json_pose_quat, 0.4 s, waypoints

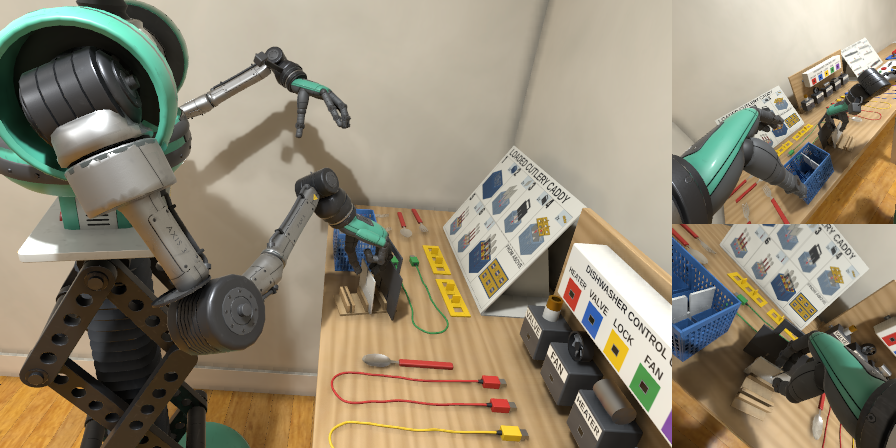R 447 -19 92, 7 0 -100, 100 -3 7, 17, tips 15 31 124, 24 63 125, 6 63 125, -10 41 66, -21 39 60. L 399 273 307, 7 -49 -87, -73 57 -38, 96, tips 15 12 123, 21 -106 124, 4 -106 125, -13 -107 122, -28 -104 102. Base. Camera 152 -796 583, 25 87 -43, 97 -24 7
{"right": {"position": [0.447, -0.019, 0.092], "rotation": [0.024, 0.716, 0.697, 0.022], "gripper": 0.017, "thumb": [0.015, 0.031, 0.124], "index": [0.024, 0.063, 0.125], "middle": [0.006, 0.063, 0.125], "ring": [-0.010, 0.041, 0.066], "little": [-0.021, 0.039, 0.060]}, "left": {"position": [0.399, 0.273, 0.307], "rotation": [0.070, 0.395, -0.883, 0.246], "gripper": 0.096, "thumb": [0.015, 0.012, 0.123], "index": [0.021, -0.106, 0.124], "middle": [0.004, -0.106, 0.125], "ring": [-0.013, -0.107, 0.122], "little": [-0.028, -0.104, 0.102]}, "base": [0.000, 0.000, 0.000]}

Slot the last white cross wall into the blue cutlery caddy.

{"right": {"rotation": [0.025, 0.714, 0.699, 0.024], "gripper": 0.008, "thumb": [0.015, 0.035, 0.124], "index": [0.024, 0.057, 0.125], "middle": [0.006, 0.058, 0.125], "ring": [-0.010, 0.041, 0.065], "little": [-0.022, 0.040, 0.059]}, "left": {"position": [0.399, 0.273, 0.308], "rotation": [0.074, 0.395, -0.883, 0.242]}}
